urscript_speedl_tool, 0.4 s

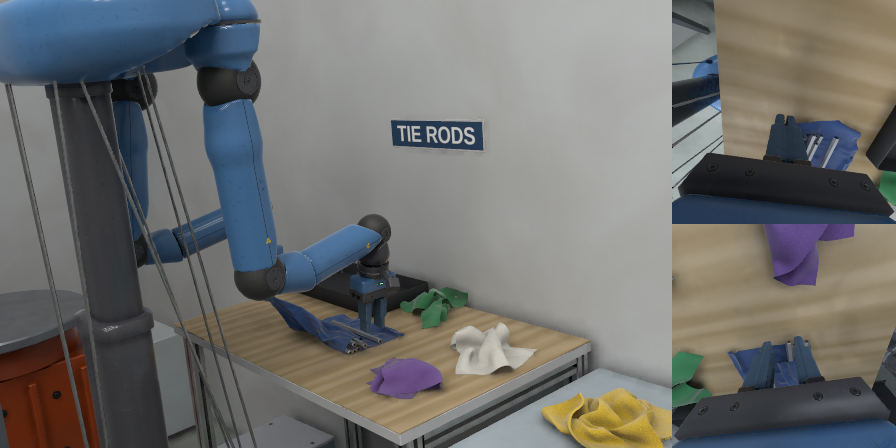R 26 608 1675, -9 99 12, -80 0 -59, 30. L -226 579 1871, 0 100 1, 80 -1 60, 2. Base. Camera 1544, -2 22 98, 100 9 0

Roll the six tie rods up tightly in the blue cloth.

speedl(in_tool([0.008, 0.012, -0.007, 0.01, -0.04, -0.02]), a=5) # right
rq_move(175) # right
speedl(in_tool([-0.001, -0.079, 0.059, 0.00, 0.00, 0.00]), a=5) # left
rq_move(245) # left
set_base([0.000, 0.000, 0.000])
